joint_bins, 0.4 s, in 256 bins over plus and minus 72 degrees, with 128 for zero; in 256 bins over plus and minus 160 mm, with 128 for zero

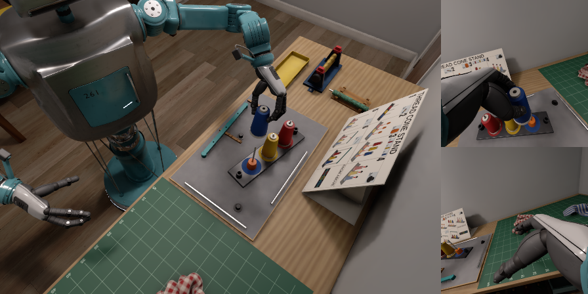R joints 5 64 2 132 75 -40 65, 448 -205 209, 10 86 -50, 99 -12 0, 96, tips 15 -12 123, 21 106 124, 4 106 125. L joints 64 71 -36 111 70 -70 66, 544 331 262, 18 -46 -87, -93 -36 0, 34, tips 15 -23 124, 21 -72 125, 3 -73 125. Torso joints 284. Base. Camera 878 -73 860, -44 33 -84, 59 81 1

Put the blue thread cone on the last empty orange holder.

128 128 128 128 128 128 128 255 128 128 128 128 128 128 128 128 128 129 115 122 128 108 121 146 53 128 128 128 128 128 128 128 128 128 128 128 128 128
